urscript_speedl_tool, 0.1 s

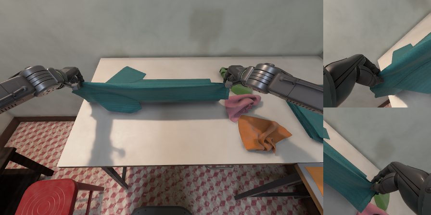R 276 425 472, -1 96 29, -1 -29 96, 0, tips 14 31 105, 19 44 106, 1 41 106, -11 38 102, -23 40 92. L -336 425 463, -1 96 29, 1 29 -96, 0, tips 14 -30 105, 19 -44 106, 5 -42 106, -11 -40 102, -23 -40 92. Base. Head 0 52. Camera 1412, 0 79 62, 100 0 0

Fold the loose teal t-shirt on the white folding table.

speedl(in_tool([-0.003, -0.095, 0.052, -0.10, -0.02, 0.00]), a=5) # right
rq_move(255) # right
set_thumb([0.000, 0.000, 0.000]) # right
set_index([0.000, 0.000, 0.000]) # right
set_middle([0.000, 0.000, 0.000]) # right
set_ring([0.000, 0.000, 0.000]) # right
set_little([0.000, 0.000, 0.000]) # right
speedl(in_tool([-0.001, 0.095, 0.053, 0.08, 0.00, 0.02]), a=5) # left
rq_move(255) # left
set_thumb([0.000, 0.000, 0.000]) # left
set_index([0.000, 0.000, 0.000]) # left
set_middle([0.000, 0.000, 0.000]) # left
set_ring([0.000, 0.000, 0.000]) # left
set_little([0.000, 0.000, 0.000]) # left
set_base([0.000, 0.000, 0.00])
set_head([0.00, 0.00])
